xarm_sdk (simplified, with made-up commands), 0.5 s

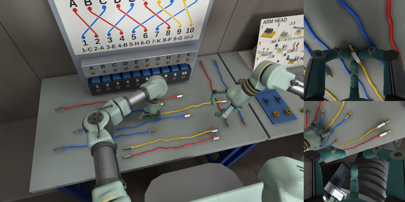R 411 -207 1034, 7 45 -89, -92 -31 -23, 42, tips 0 -29 132, 25 14 132, -25 14 132. L 547 49 854, 1 14 -99, 100 -1 1, 19, tips 0 19 133, 15 -9 133, -14 -8 133. Base. Camera 74 168 1698, 55 -16 -82, -23 -97 3
right.set_servo_cartesian([411.4, -207.4, 1034.2, -165.7, 23.1, -65.9])
right.set_gripper_position(249)
right.move_thumb(0.0, -28.8, 132.2)
right.move_index(25.0, 14.3, 132.4)
right.move_middle(-25.0, 14.3, 132.4)
left.set_servo_cartesian([546.9, 48.5, 853.5, 179.6, -8.1, 89.4])
left.set_gripper_position(115)
left.move_thumb(0.0, 18.6, 132.8)
left.move_index(15.3, -9.0, 132.8)
left.move_middle(-14.2, -8.3, 132.6)
base.move(0.0, 0.0, 0.0)

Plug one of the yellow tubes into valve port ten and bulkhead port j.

right.set_servo_cartesian([411.6, -207.4, 1034.2, -165.7, 23.1, -65.9])
right.set_gripper_position(250)
right.move_thumb(0.0, -29.1, 132.9)
right.move_index(25.1, 14.4, 132.5)
right.move_middle(-25.2, 14.4, 132.5)
left.set_servo_cartesian([547.0, 46.2, 869.5, 179.4, -8.1, 89.4])
left.set_gripper_position(5)
left.move_thumb(0.0, 13.6, 131.2)
left.move_index(10.8, -5.4, 130.7)
left.move_middle(-10.9, -5.5, 130.2)
